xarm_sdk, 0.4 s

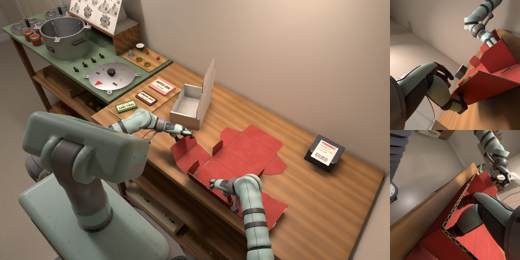R 444 -42 14, 14 2 -99, -5 100 1, 77, tips 14 -6 104, 17 83 105, 3 84 105. L 511 194 93, 40 -47 -78, -33 73 -60, 25, tips 14 -14 90, 13 -66 91, 5 -37 62. Base. Camera -64 -301 1005, 52 42 -75, 65 -76 4
right.set_servo_cartesian([444.2, -42.2, 13.7, 179.4, 7.9, -177.3])
right.set_gripper_position(807)
right.move_thumb(13.7, -5.5, 104.4)
right.move_index(17.3, 83.2, 105.3)
right.move_middle(3.3, 84.0, 105.2)
left.set_servo_cartesian([511.3, 193.7, 92.8, -142.4, 8.0, -149.7])
left.set_gripper_position(261)
left.move_thumb(13.5, -13.8, 90.0)
left.move_index(13.3, -65.8, 91.4)
left.move_middle(5.3, -36.5, 62.5)
base.move(0.0, 0.0, 0.0)

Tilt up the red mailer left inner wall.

right.set_servo_cartesian([444.8, -42.8, 4.9, 180.2, 7.8, -177.2])
right.set_gripper_position(803)
right.move_thumb(13.1, -5.1, 104.5)
right.move_index(18.1, 84.1, 105.2)
left.set_servo_cartesian([512.3, 182.9, 105.1, -142.5, 7.9, -149.7])
left.set_gripper_position(268)
left.move_thumb(13.5, -12.7, 90.0)
left.move_index(13.6, -66.0, 91.6)
left.move_middle(5.1, -36.5, 63.0)
base.move(-0.1, 0.0, 0.0)
